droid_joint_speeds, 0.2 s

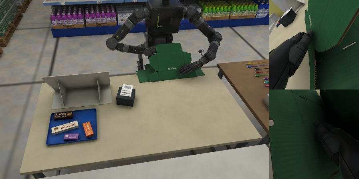R joints 39 51 -77 128 21 -45 34, 326 -68 753, 11 11 -99, 62 77 15, 30, tips 55 104 75, 27 143 98, 5 155 100, -18 144 98, -40 122 87. L joints 41 46 -47 97 94 -63 -55, 433 143 799, 1 -18 -98, -10 98 -18, 28, tips 54 -105 73, 27 -143 97, 4 -153 102, -17 -145 98, -40 -120 88. Torso joints 266. Base. Camera 1577 -539 1843, -69 14 -71, 17 99 2

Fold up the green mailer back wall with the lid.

[0.00, 0.00, 0.00, 0.00, 0.00, 0.00, 0.00, 0.84, 0.000, 0.000, 0.000, 0.000, 0.000, 0.000, 0.000, -0.007, 0.003, 0.000, 0.000, 0.000, 0.000, 0.000, 0.000, 0.23, -0.20, 0.09, -0.39, 0.10, -0.08, -0.01, 0.68, 0.011, 0.005, 0.002, 0.000, 0.000, 0.000, 0.000, 0.000, 0.000, 0.000, 0.000, 0.000, 0.000, 0.000, 0.000, 0.000, 0.000, 0.000, 0.00]
